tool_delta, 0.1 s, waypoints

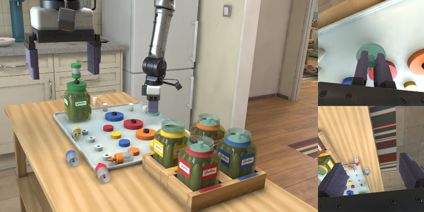R -162 140 608, 0 100 0, -87 0 -49, 94. L -5 460 1341, 0 100 0, -2 0 -100, 15. Base. Camera 1330, 1 32 95, 100 -4 0

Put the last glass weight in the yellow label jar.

R501501499500500500500 L506564475500500500496 B499500500
